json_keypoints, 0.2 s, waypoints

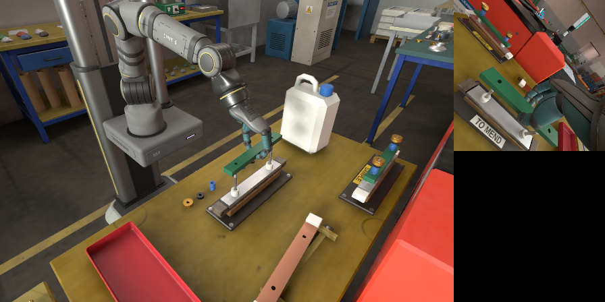R 579 -9 139, 0 0 -100, 100 0 0, 20, tips 13 24 104, 21 56 105, 6 56 105. Base. Camera 871 -406 497, -56 58 -59, 72 69 0
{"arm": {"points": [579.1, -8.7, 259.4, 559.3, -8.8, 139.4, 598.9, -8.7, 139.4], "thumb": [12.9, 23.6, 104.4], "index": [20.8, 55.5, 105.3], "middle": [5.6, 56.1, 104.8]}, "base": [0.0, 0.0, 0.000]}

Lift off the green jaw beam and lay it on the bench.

{"arm": {"points": [518.8, 45.7, 245.5, 505.8, 45.7, 125.6, 530.5, 45.8, 125.5], "thumb": [16.9, 48.6, 94.4], "index": [17.9, 42.1, 101.5], "middle": [5.0, 45.7, 100.8]}, "base": [-0.3, -0.1, -0.001]}
